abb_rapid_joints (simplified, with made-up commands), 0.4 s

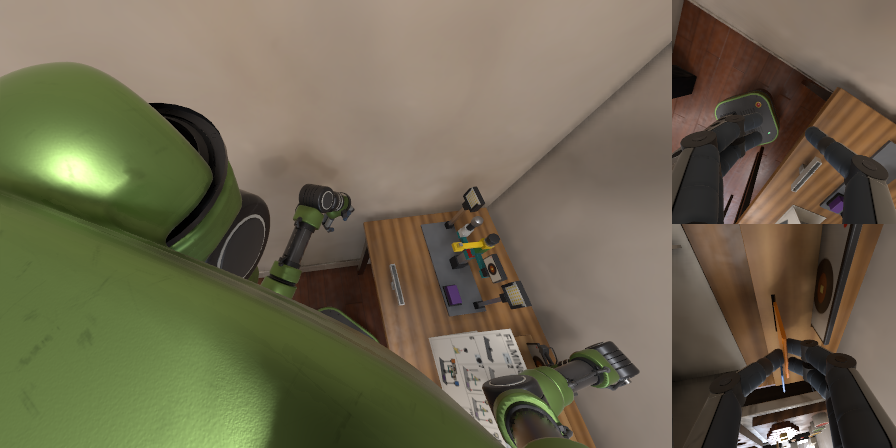R joints 41 18 60 -14 -112 11, 360 -563 116, -15 -34 -93, 70 -70 14, 0, tips 0 -6 144, 12 8 146, -12 9 146. L joints 14 -18 120 23 -70 143, 404 260 233, 0 0 -100, 93 -37 -1, 46, tips 0 32 145, 12 -31 146, -12 -31 147. Torso joints 825. Base. Camera 83 35 1029, 35 26 -90, 58 -81 0
T_ROB_R: MoveAbsJ [41.0,18.1,59.7,-14.3,-111.5,11.5], v10, fine, tool0;
T_ROB_R: g_MoveTo 0.0;
T_ROB_R: Set_thumb [0.0,-6.3,144.3];
T_ROB_R: Set_index [11.5,8.1,146.5];
T_ROB_R: Set_middle [-11.5,8.9,146.3];
T_ROB_L: MoveAbsJ [14.3,-17.5,120.4,23.3,-70.4,142.8], v10, fine, tool0;
T_ROB_L: g_MoveTo 46.3;
T_ROB_L: Set_thumb [0.0,32.4,145.4];
T_ROB_L: Set_index [11.5,-30.9,146.3];
T_ROB_L: Set_middle [-11.5,-31.1,146.5];
Set_torso [825.1];
Set_base [0.0,0.0,0.0];

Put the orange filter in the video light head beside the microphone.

T_ROB_R: MoveAbsJ [42.3,16.3,66.8,-23.1,-111.0,-5.6], v100, fine, tool0;
T_ROB_R: Set_thumb [0.0,17.1,130.0];
T_ROB_R: Set_index [11.5,-11.6,137.0];
T_ROB_R: Set_middle [-11.5,-10.8,136.7];
T_ROB_L: MoveAbsJ [14.3,-17.5,120.3,23.4,-70.4,142.7], v10, fine, tool0;
T_ROB_L: g_MoveTo 46.4;
T_ROB_L: Set_thumb [0.0,31.7,145.4];
T_ROB_L: Set_index [11.5,-30.8,146.2];
T_ROB_L: Set_middle [-11.5,-31.2,146.5];
Set_base [0.1,0.1,0.0];
